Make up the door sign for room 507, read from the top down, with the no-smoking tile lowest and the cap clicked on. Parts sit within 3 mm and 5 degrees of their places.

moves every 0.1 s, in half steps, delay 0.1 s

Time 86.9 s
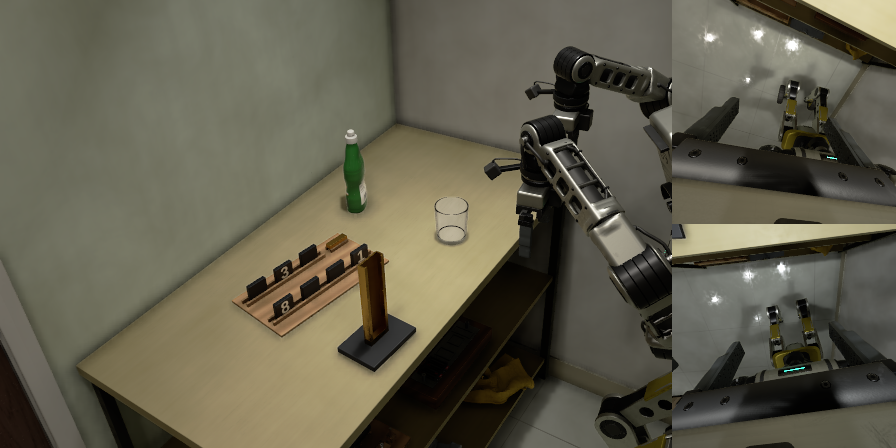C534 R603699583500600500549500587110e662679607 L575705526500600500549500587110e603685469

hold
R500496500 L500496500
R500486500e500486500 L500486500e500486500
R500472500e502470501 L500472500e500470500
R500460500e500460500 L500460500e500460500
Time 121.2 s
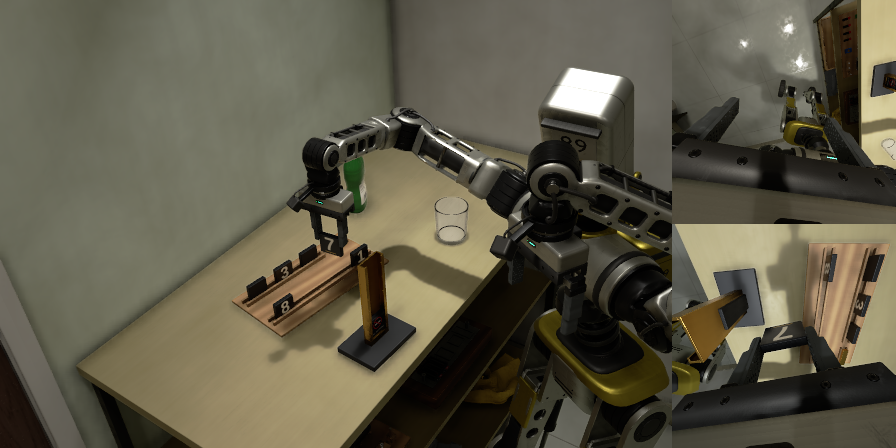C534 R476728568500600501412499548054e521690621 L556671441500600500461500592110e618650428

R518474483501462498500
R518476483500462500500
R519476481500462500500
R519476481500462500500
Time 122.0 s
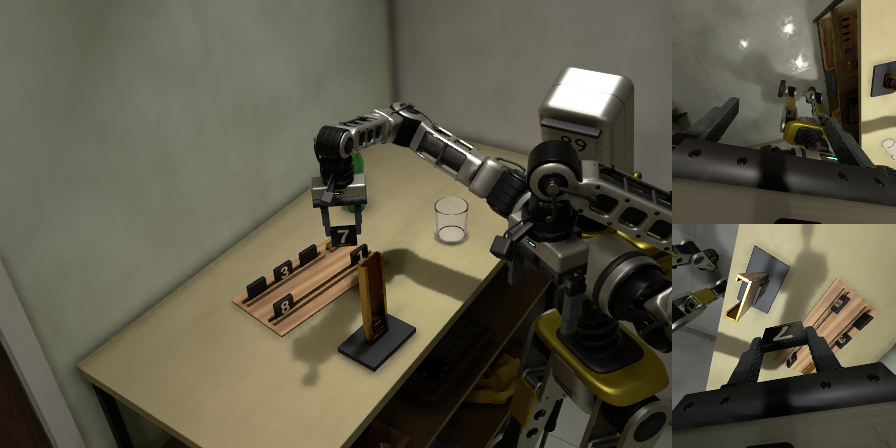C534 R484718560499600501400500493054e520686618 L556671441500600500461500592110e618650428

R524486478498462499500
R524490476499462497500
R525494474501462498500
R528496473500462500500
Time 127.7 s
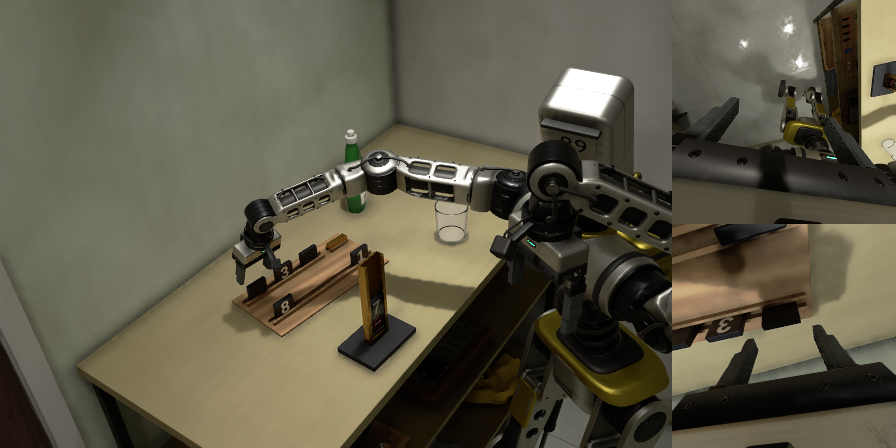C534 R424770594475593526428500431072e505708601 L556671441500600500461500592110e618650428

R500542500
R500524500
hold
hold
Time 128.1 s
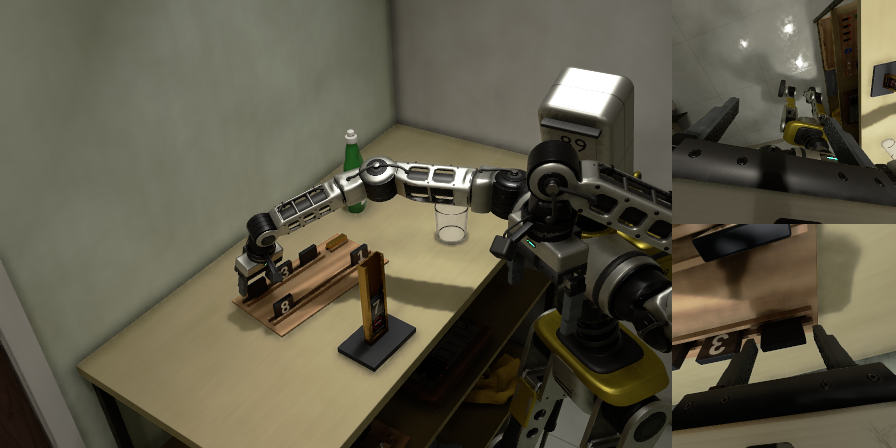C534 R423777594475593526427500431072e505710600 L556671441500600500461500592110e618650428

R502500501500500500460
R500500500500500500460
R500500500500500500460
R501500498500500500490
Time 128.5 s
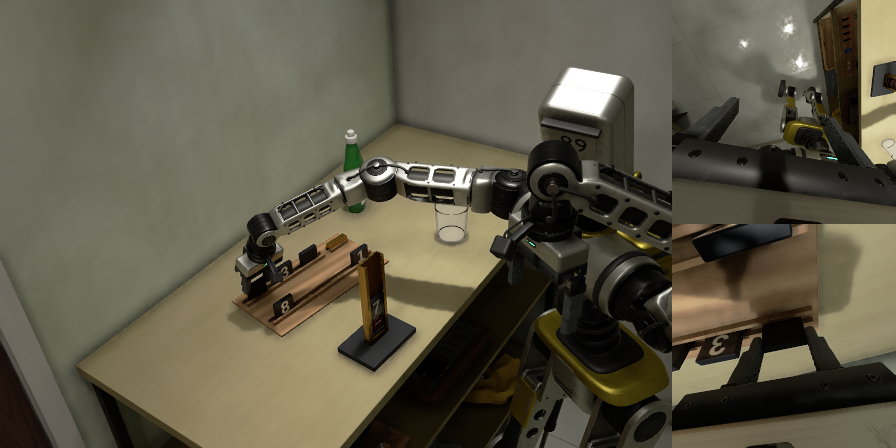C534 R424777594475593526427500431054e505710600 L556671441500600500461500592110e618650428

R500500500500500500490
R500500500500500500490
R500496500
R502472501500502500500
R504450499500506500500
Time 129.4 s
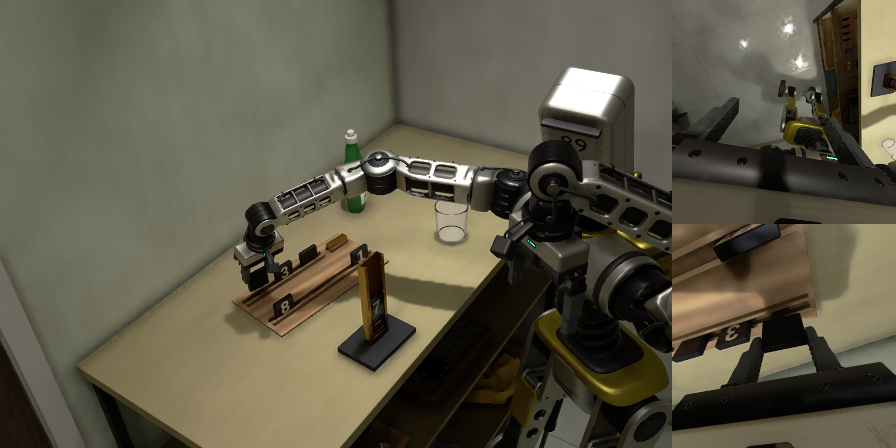C534 R427767593479593529417499444054e505705601 L556671441500600500461500592110e618650428

R530474486498538499500
R530472486498538499500
R532474485500538500500e501480496
R532476485500538500500e503480497
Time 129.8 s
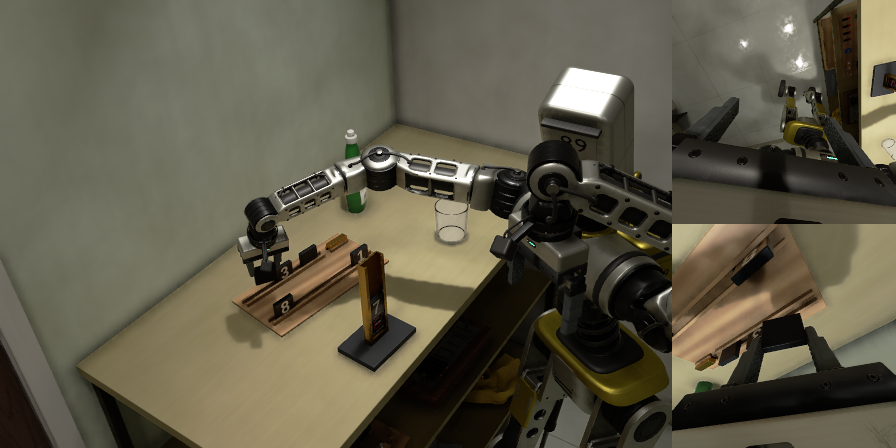C534 R433761590488594533405499469054e506702600 L556671441500600500461500592110e618650428

R532478485497538501500
R532478485497538501500
R532478485498538499500
R533478483498538499500
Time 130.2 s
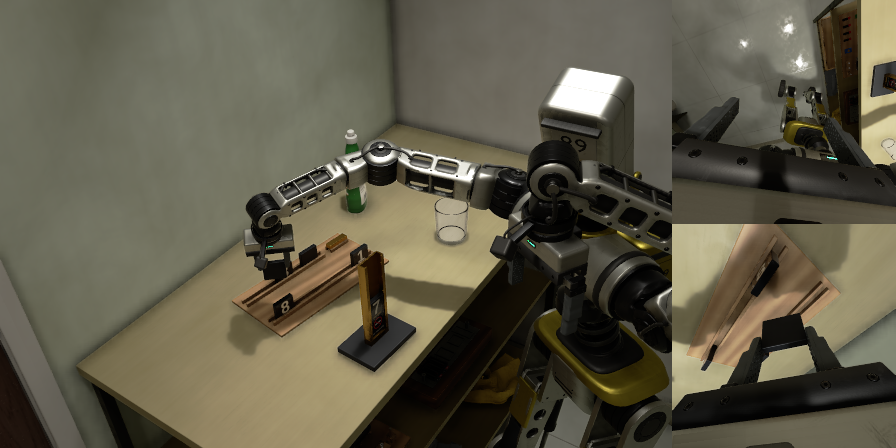C534 R440756587497594534400498497054e506700601 L556671441500600500461500592110e618650428

R533478481500538500500
R535478484500538500500
R533478483498538499500
R533478481498538499500
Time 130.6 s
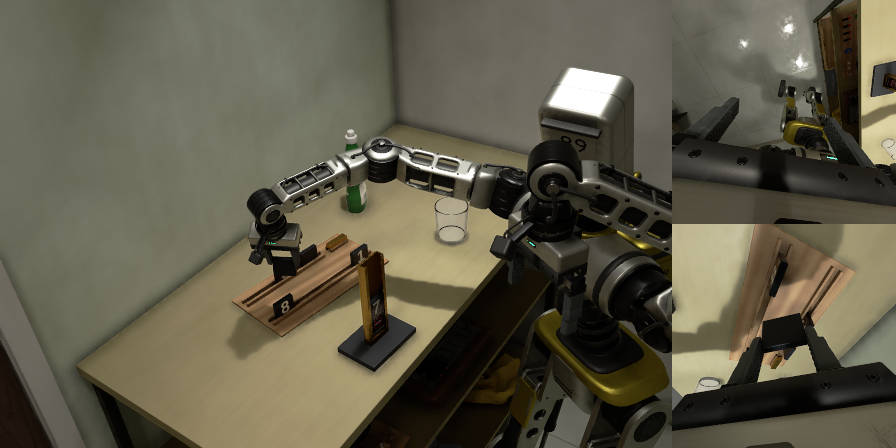C534 R447752583506594533403498525054e506698601 L556671441500600500461500592110e618650428

R533478481500538500500e504486501
R535478482500536500500e505484504
R533478481498536499500
R533478481498538499500
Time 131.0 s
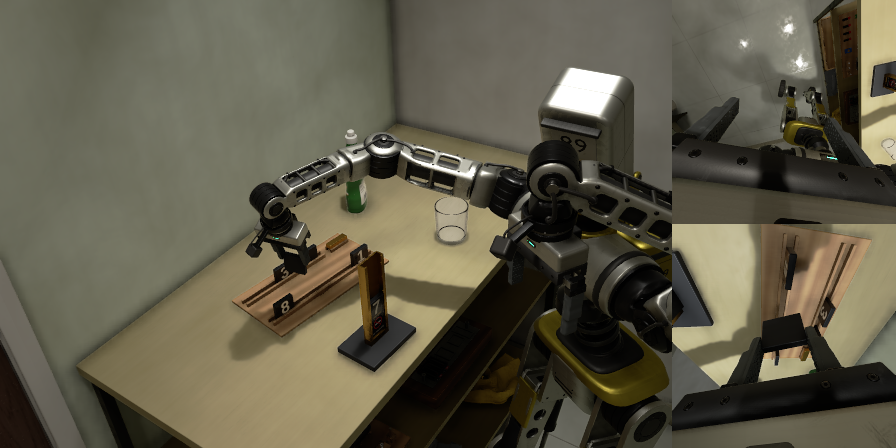C534 R454747579514594530413497550054e507695602 L556671441500600500461500592110e618650428

R533476481498538499500
R533476481498538499500e504484506
R532478479498538499500e507478504
R532478479500538500500e506482506
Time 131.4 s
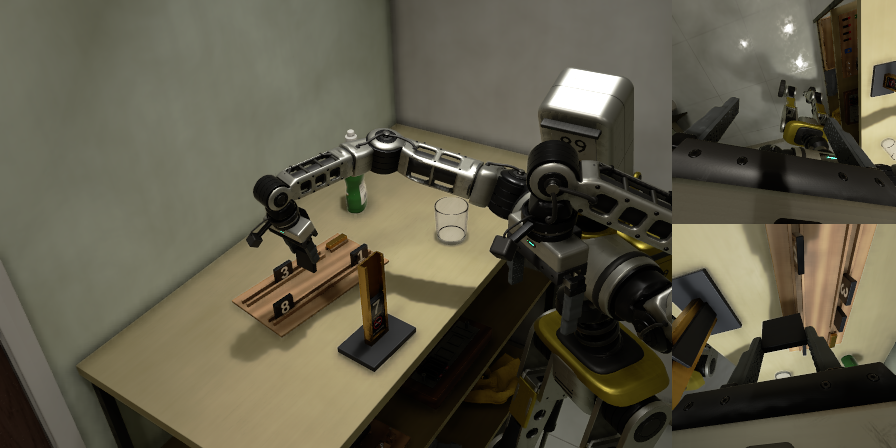C534 R461742575522595523431498572054e509692603 L556671441500600500461500592110e618650428

R532478479501538498500e508490509
R531476481499538497500e509492511
R531478481498538499500e509488511
R530476478498538499500e511480510
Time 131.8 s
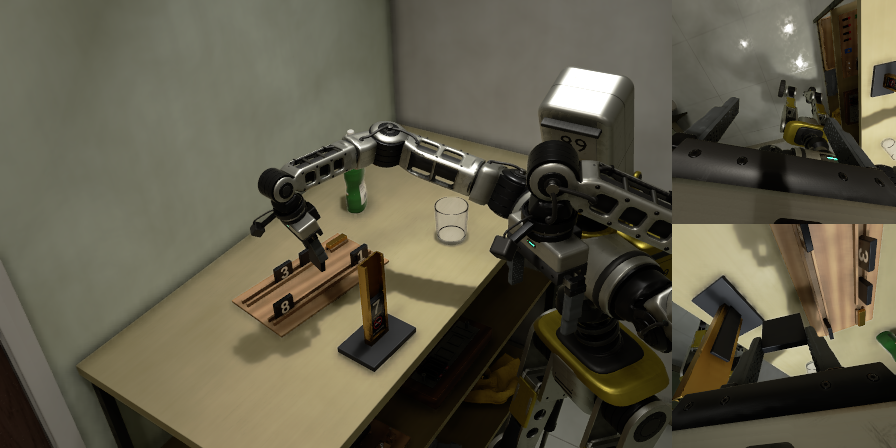C534 R468737571528595516454499589054e511690606 L556671441500600500461500592110e618650428

R530476478500538500500e511482510
R530476478501538498500e511488512
R530478480499538497500e510492514
R528476479499538497500
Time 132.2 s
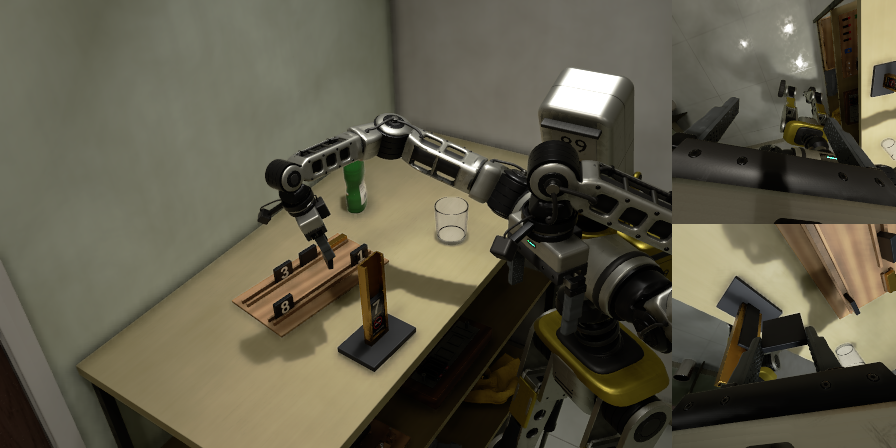C534 R475732566532595507480499598054e513687608 L556671441500600500461500592110e618650428

R528476479498538499500
R528474478498538499500
R528476478499538497500
R528476478501538498500
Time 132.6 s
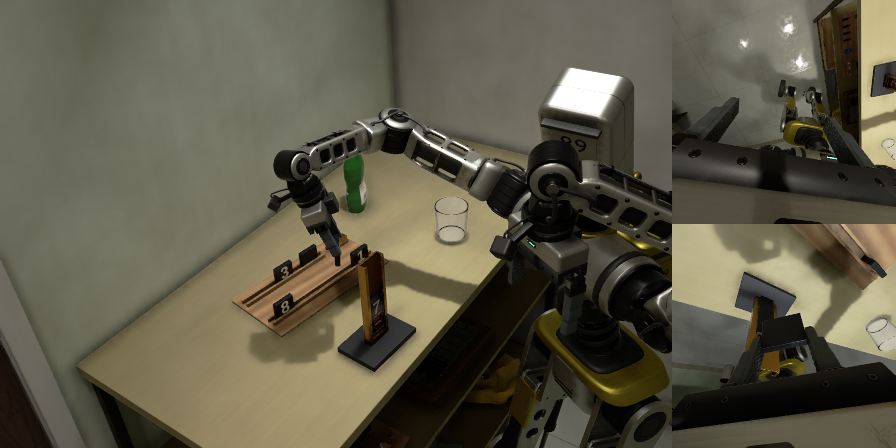C534 R481727561533594497508500600054e515686612 L556671441500600500461500592110e618650428

R528476479501538498500
R526474479499538497500
R526474479499538497500e515488513
R526474479499538497500
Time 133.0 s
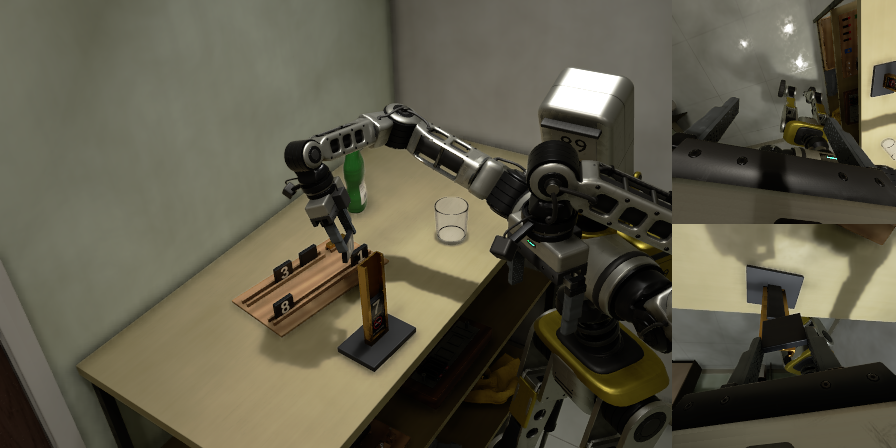C534 R486722557532594488535500594054e518684615 L556671441500600500461500592110e618650428

R526474479501538498500
R524476478501536498500
R520480483498530499500
R514486488498522499500
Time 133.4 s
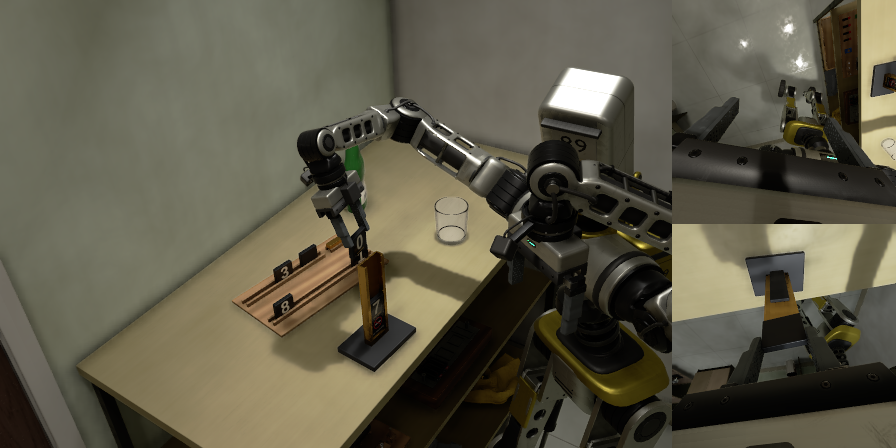C534 R492716552529594479559500581054e521683618 L556671441500600500461500592110e618650428

R508492494
R501498498500504500500
R500500500
R500500500
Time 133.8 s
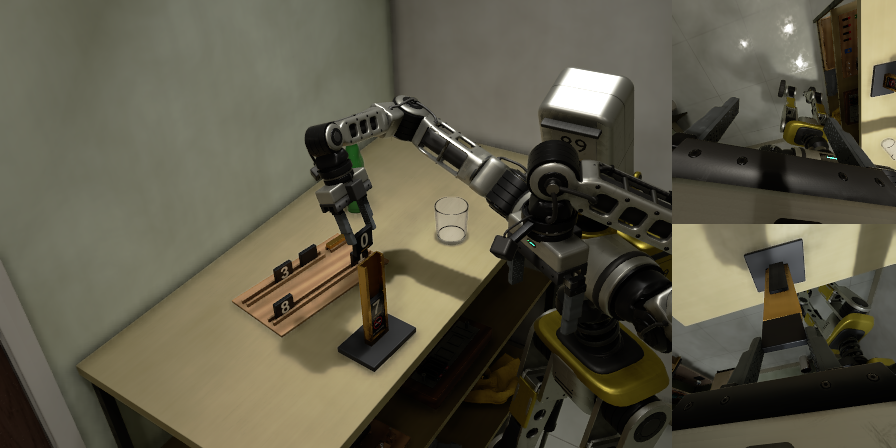C534 R493715551527593477565500576054e522683618 L556671441500600500461500592110e618650428

R501500498500500500506
R507504492
R515508486
R518512485
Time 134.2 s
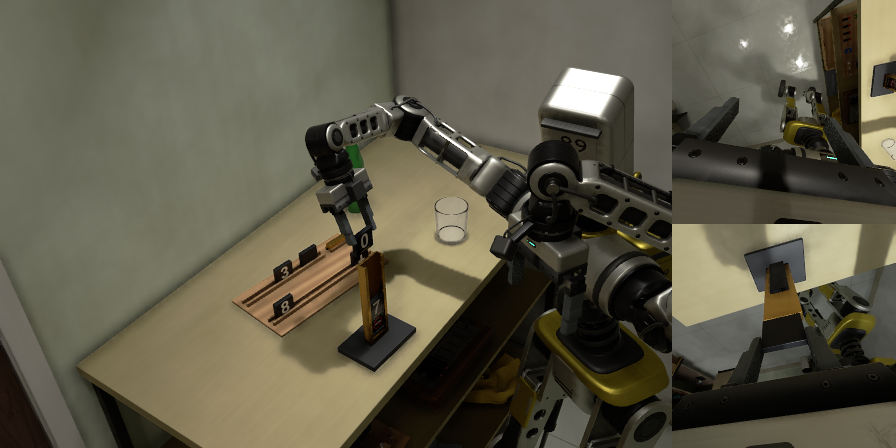C534 R494715550527593477565500576054e522683618 L556671441500600500461500592110e618650428

R514514488500502500500
R506516494
R503516499
R500520500
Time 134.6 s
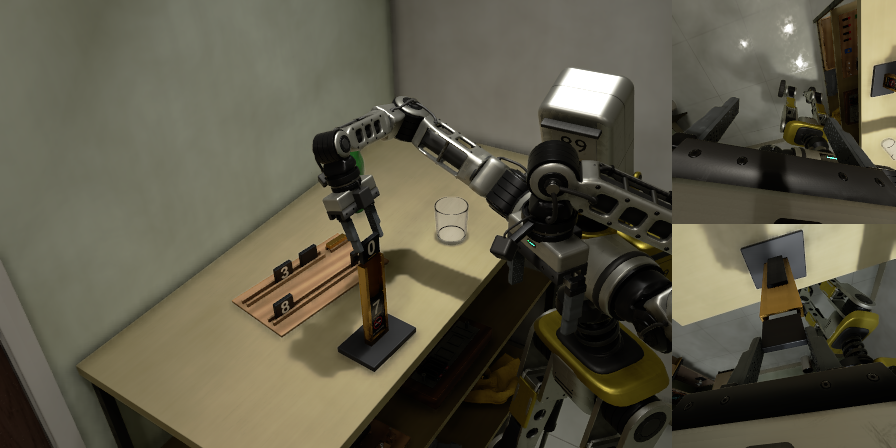C534 R497718548527593477566500575054e522684619 L556671441500600500461500592110e618650428

R500524500
R498534499e501506504
R500534500
R500520500
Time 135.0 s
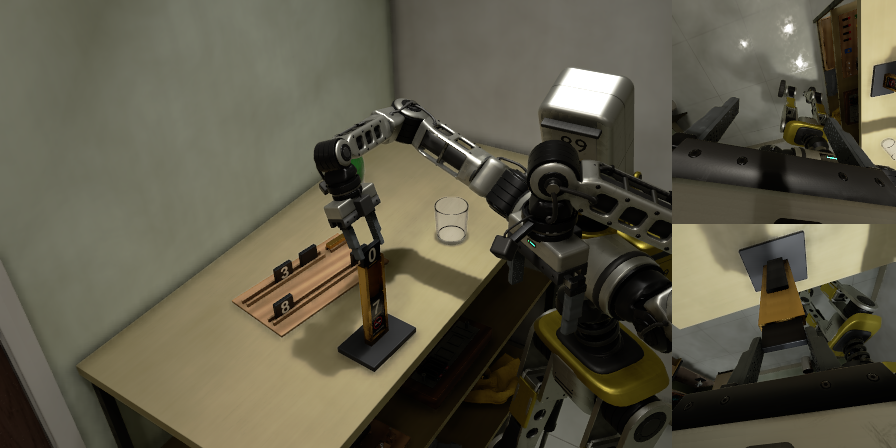C534 R497725548527593476566500575054e522685620 L556671441500600500461500592110e618650428

hold
hold
hold
R500500500500500500518
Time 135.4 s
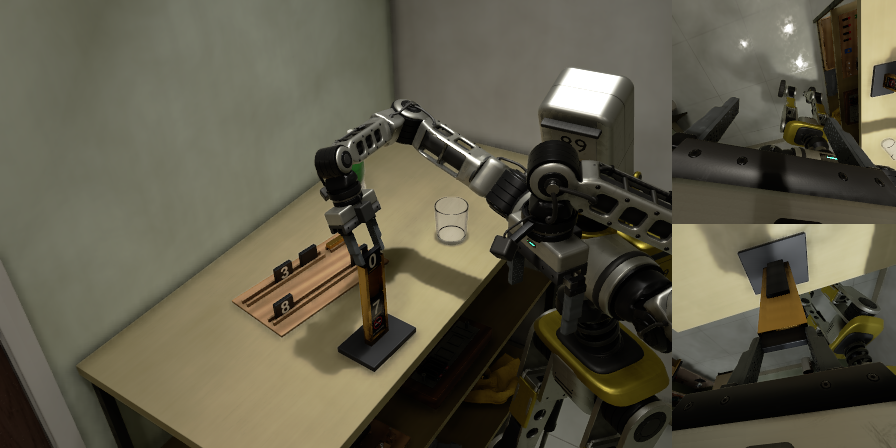C534 R497726548527593477566500575054e522686620 L556671441500600500461500592110e618650428

hold
hold
hold
R494492506502500501500
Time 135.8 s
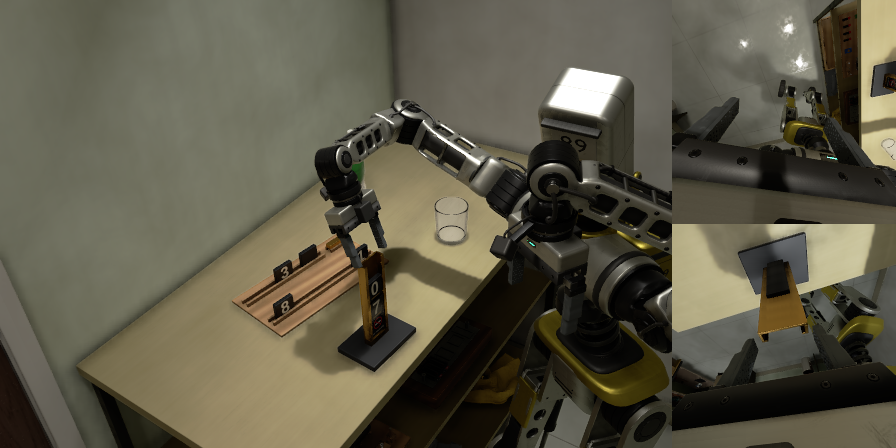C534 R497726548527593477566500575072e522686620 L556671441500600500461500592110e618650428

R485480520503500503500
R469486543506500508500
R450512570509502511500
R440536588511504512500
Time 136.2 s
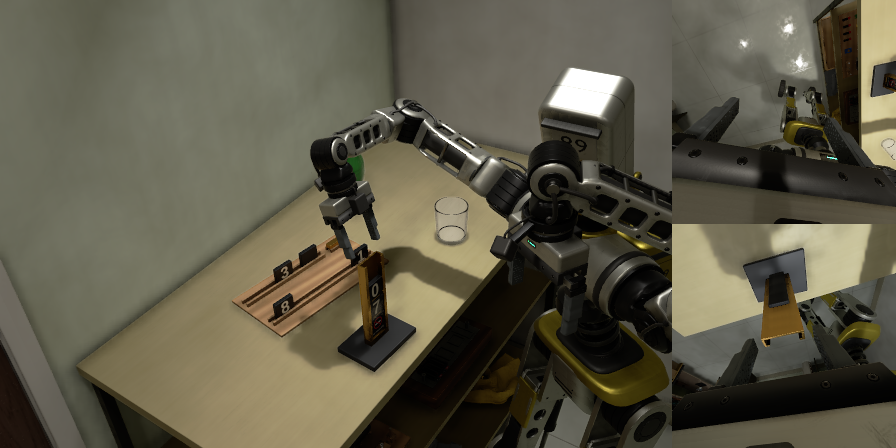C534 R490725557522596480566500575072e523687622 L556671441500600500461500592110e618650428

R441550590511504512500e515524526
R444554589511502512500
R447556588511502512500
R448560588511504510500
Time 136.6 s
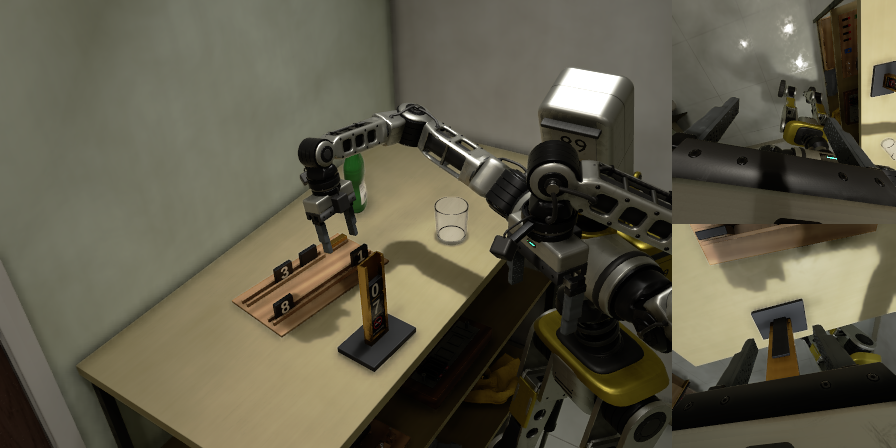C534 R478736576514598487568500573072e526693628 L556671441500600500461500592110e618650428

R451562587513504513500
R453560588513502513500
R453560588511502512500
R454560590511504512500
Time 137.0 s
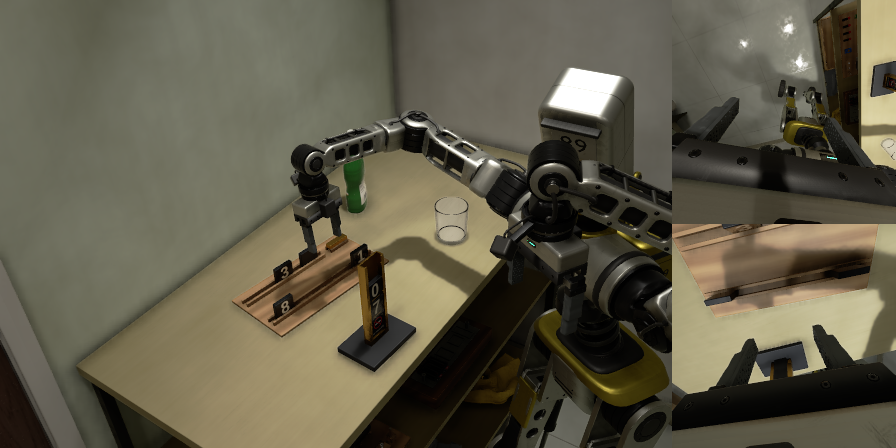C534 R468749595505600495570500572072e528699631 L556671441500600500461500592110e618650428

R458562592513504513500
R460560590513502513500
R460558590513502513500
R465552581511504512500
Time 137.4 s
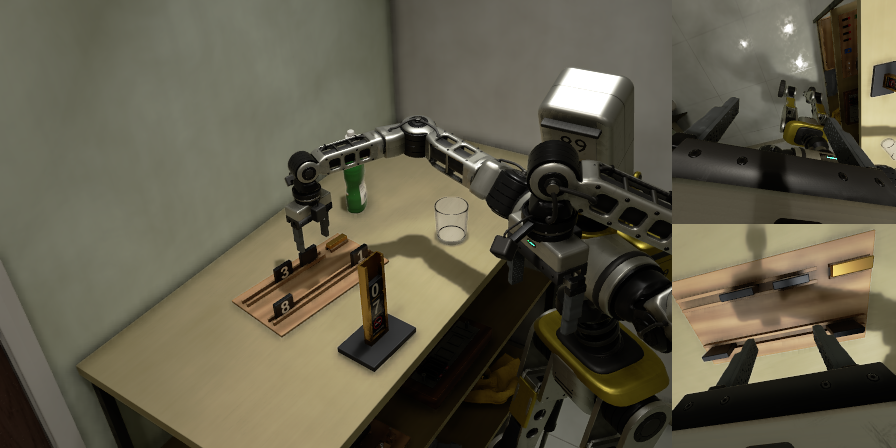C534 R459762614497600504571499570072e530704633 L556671441500600500461500592110e618650428

R472542567509502511500
R482526543506502508500
R493510517503500503500
R497500501502500501500
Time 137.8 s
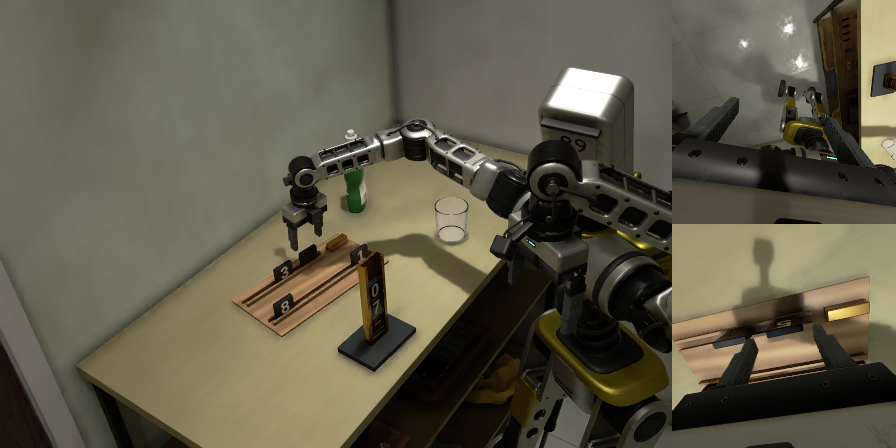C534 R455768624492599508572500569072e530705633 L556671441500600500461500592110e618650428

hold
R500500500
R500512500
R500532500
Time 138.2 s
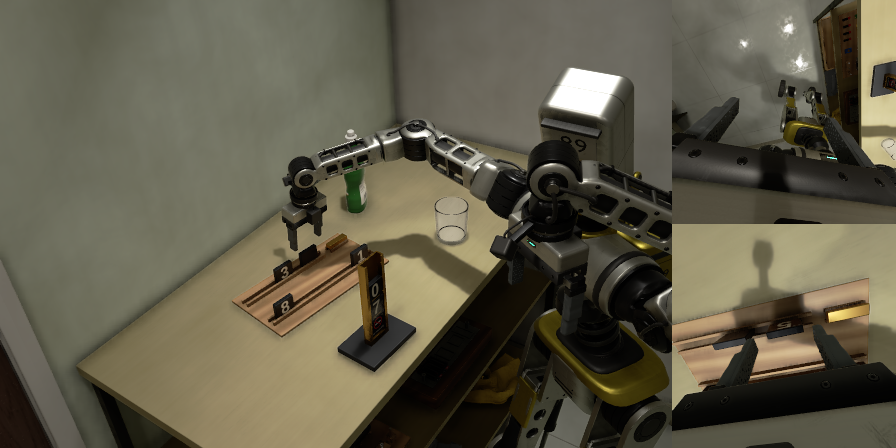C534 R455769624492599509572500569072e530705633 L556671441500600500461500592110e618650428

R501546498
R500546500
R500534500
hold
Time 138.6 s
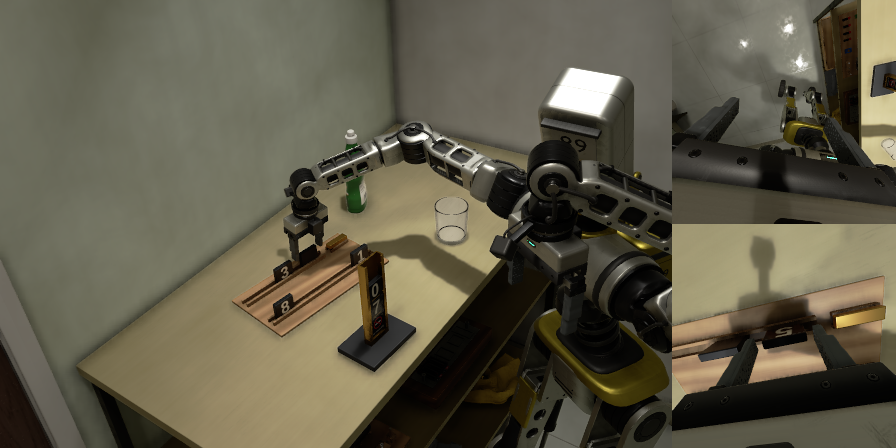C534 R455778624492599509572500569072e529707632 L556671441500600500461500592110e618650428

hold
hold
R500500500
R500500500500500500460
R500500500500500500460
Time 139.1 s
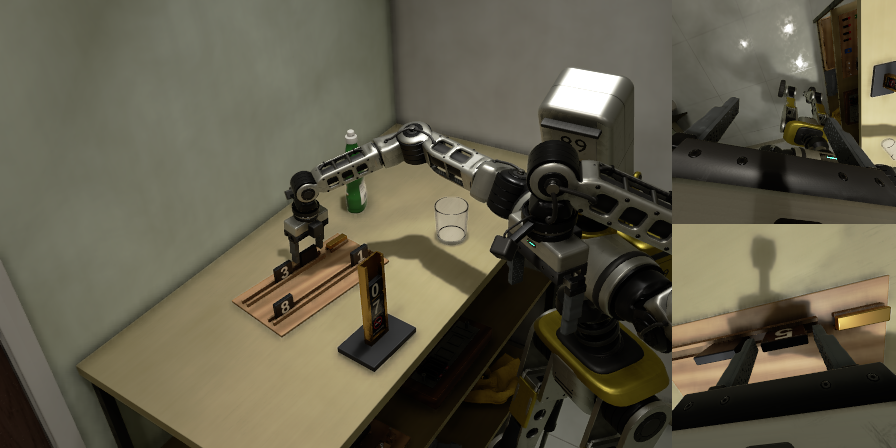C534 R455778624492599509572500569066e529707632 L556671441500600500461500592110e618650428

R500500500500500500460
R500500500500500500490
R500500500500500500490
R500500500500500500490
R500494500
R501472498
R501450496500496500500
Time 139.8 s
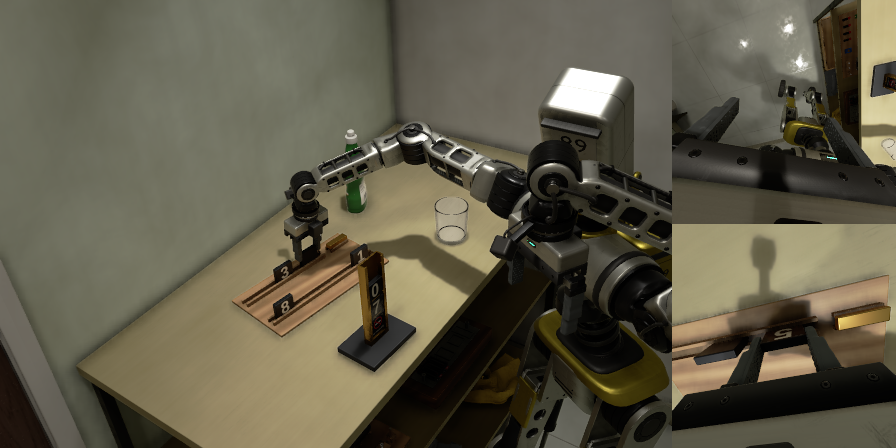C534 R455777624492599509572500569054e529707633 L556671441500600500461500592110e618650428

R504448489498482499500
R506458481498468499500
R510466476499462497500
R510468474499462497500
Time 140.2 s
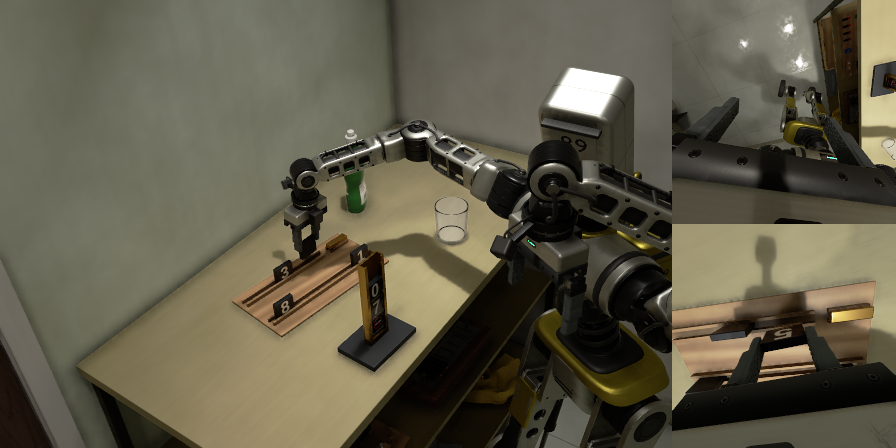C534 R456767621490599507560500580054e531706634 L556671441500600500461500592110e618650428

R509466471499462497500
R511466472498462499500
R512466470498462499500
R512468470500462500500
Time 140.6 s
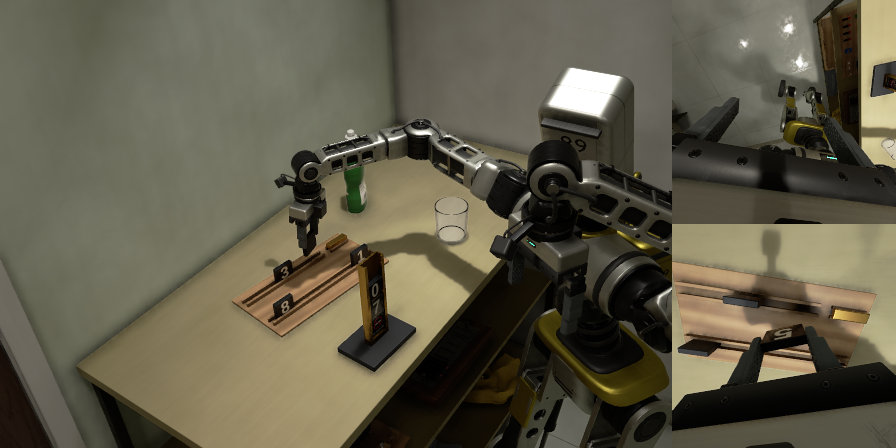C534 R458760615490599503535501594054e533706635 L556671441500600500461500592110e618650428

R512470470501462498500
R514472471499462497500
R514472469499462497500
R514472469498462499500
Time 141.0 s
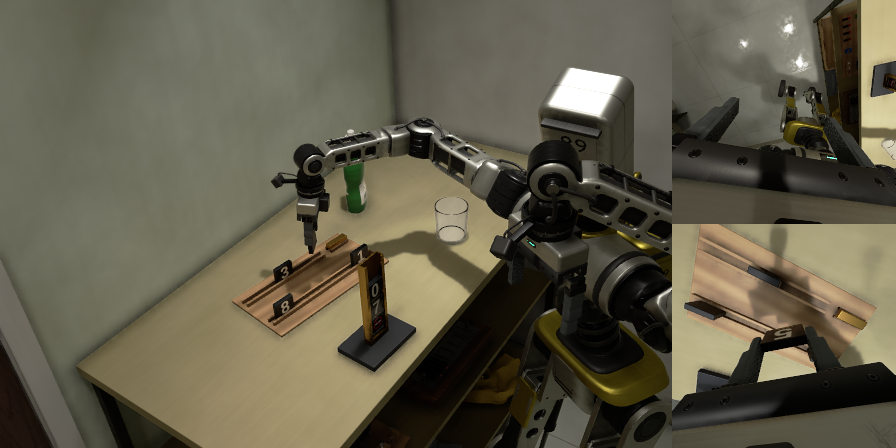C534 R461753609491600500507501600054e533705635 L556671441500600500461500592110e618650428

R515470467498460499500
R515470467498462499500
R514472469500462500500
R515472467500462500500
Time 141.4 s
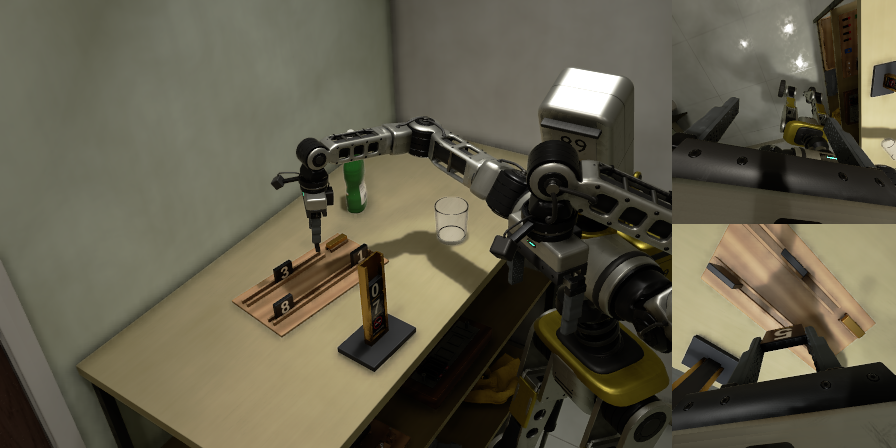C534 R464747602492600496479502598054e533704635 L556671441500600500461500592110e618650428

R517472468499462497500
R517472468499462497500
R517472468498462499500
R517472468500462500500
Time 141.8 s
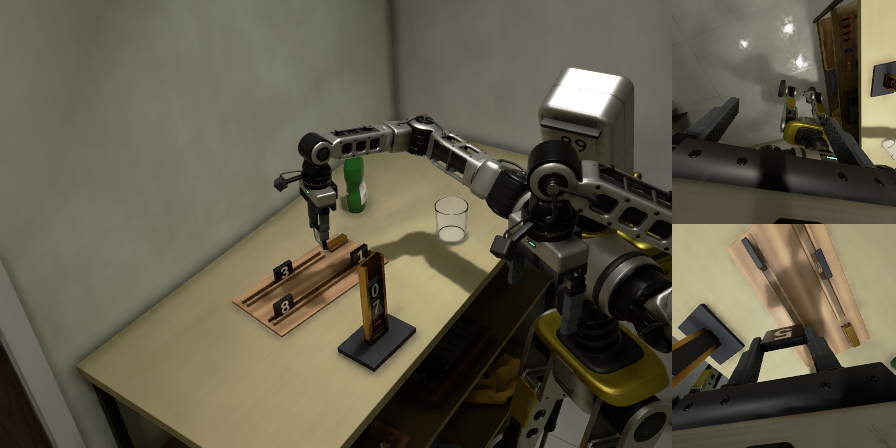C534 R468741595494600494452503588054e531703634 L556671441500600500461500592110e618650428

R517472468500462500500
R517474468498462499500
R519474468498462499500
R519474468498462499500
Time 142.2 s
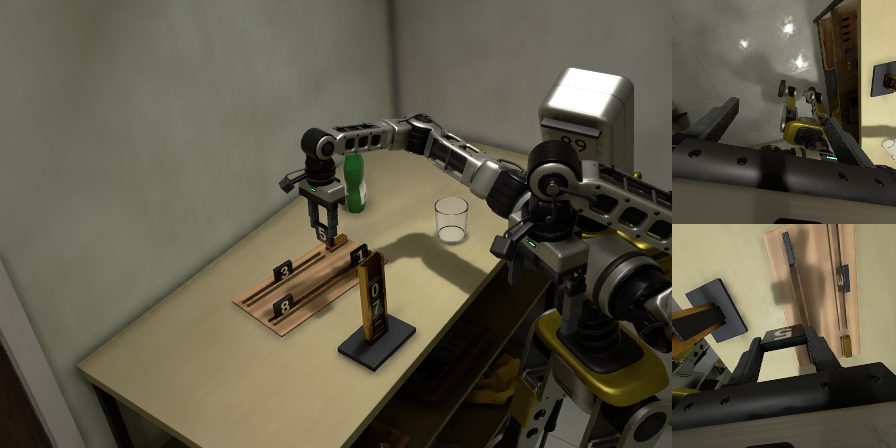C534 R471735588496600491429503571054e530701633 L556671441500600500461500592110e618650428

R519474466500462500500
R519474466500462500500e494482492
R519476468498462499500
R519476468498462499500
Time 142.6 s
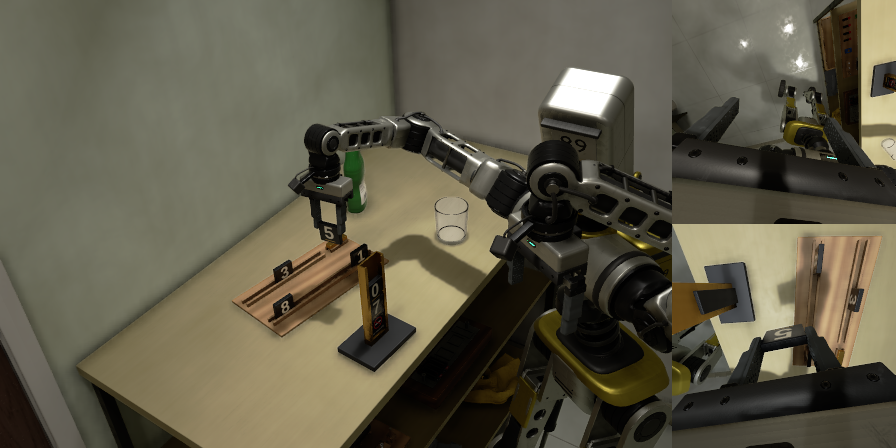C534 R475730581498600490412503548054e528698631 L556671441500600500461500592110e618650428

R521478469500462500500
R521478467500462500500
R519478466498462499500
R521478467498462499500
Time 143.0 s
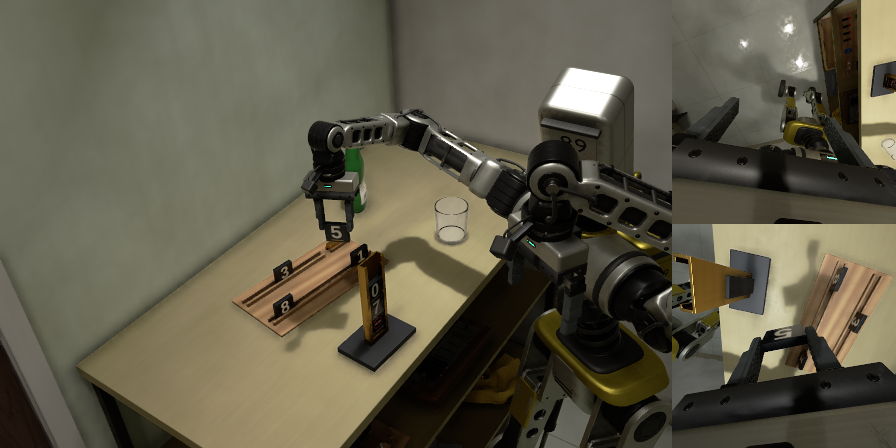C534 R480725574501599490402504521054e526695628 L556671441500600500461500592110e618650428

R521480467499462502500
R521482467499462502500
R521484467498462499500e490482484
R524484466498462499500e492480485
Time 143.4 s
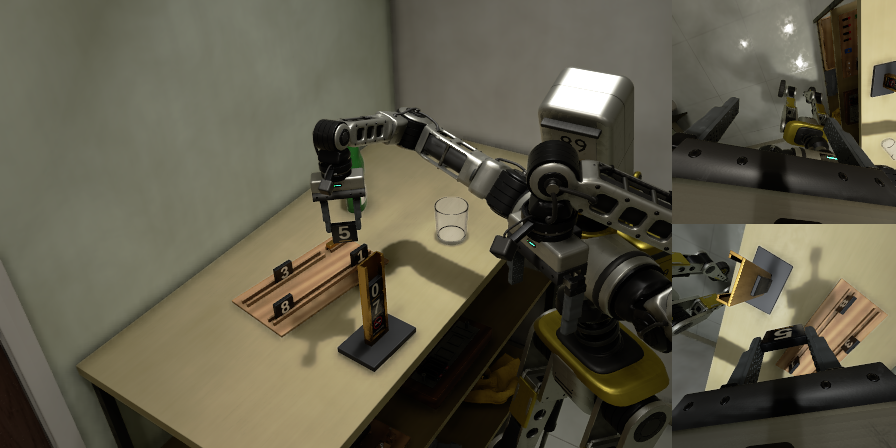C534 R485720566504599490401503489054e524692625 L556671441500600500461500592110e618650428

R524484464499462502500
R524488464499462502500
R526490464498462499500
R527492462498462499500
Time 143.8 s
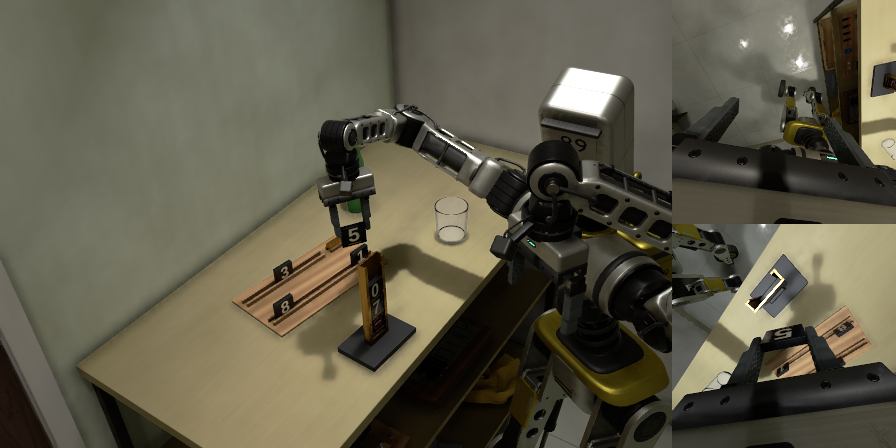C534 R490718559506599490406502465054e521689621 L556671441500600500461500592110e618650428

R529494461497462501500
R530494459497462501500
R529494461497462501500
R529496461497462501500
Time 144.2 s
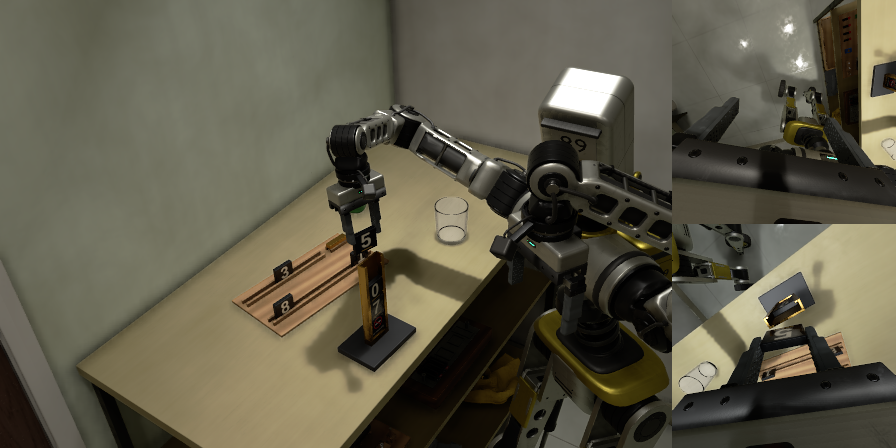C534 R496716551508599491420501440054e518687617 L556671441500600500461500592110e618650428

R523498468498470499500e492486480
R518498476498478499500
R510498489500488500500
R503498497500496500500
